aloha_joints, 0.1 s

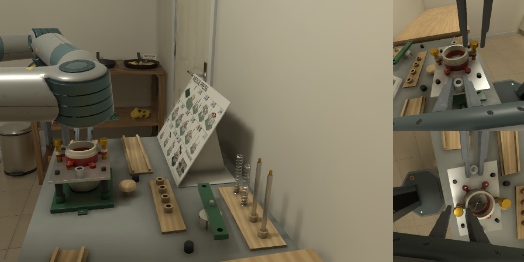R joints 91 16 -80 127 -83 97 -140, 401 0 962, 0 1 -100, 95 -32 0, 37. L joints 89 61 -106 127 120 -30 129, 461 95 916, -1 -83 -56, -100 2 0, 24. Torso joints 644. Base. Camera 536 -932 1326, 25 90 -35, 97 -25 4
[1.545, 1.059, -1.844, 2.216, 2.097, -0.516, 2.251, 0.19, 1.592, 0.275, -1.398, 2.218, -1.453, 1.695, -2.435, 0.29, 0.644, 0.000, 0.000, 0.000]

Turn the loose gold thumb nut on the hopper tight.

[1.546, 1.058, -1.853, 2.221, 2.080, -0.506, 2.260, 0.11, 1.591, 0.274, -1.398, 2.216, -1.452, 1.696, -2.437, 0.22, 0.644, 0.000, 0.000, 0.000]
